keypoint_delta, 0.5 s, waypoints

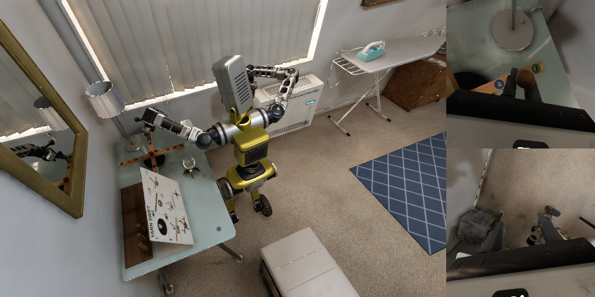R 123 995 1352, 0 100 0, 89 0 -45, 64. L -632 1078 1082, -48 87 12, 25 0 97, 15. Base. Camera 1947, -5 76 64, 100 7 0

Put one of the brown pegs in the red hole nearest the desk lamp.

R500500500 L500511500496500486503500514 B500500500
